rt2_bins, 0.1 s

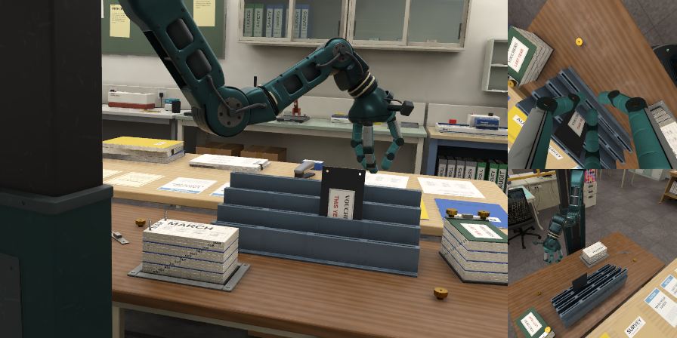R 473 -362 272, 8 -14 -99, -49 86 -16, 23, tips 0 -20 153, 17 10 153, -17 10 152. Base. Camera -617 -573 461, 89 40 -19, 42 -91 4

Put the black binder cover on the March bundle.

0 128 128 128 128 128 128 215 128 128 128 128 128 128 128 128 128 147 128 138
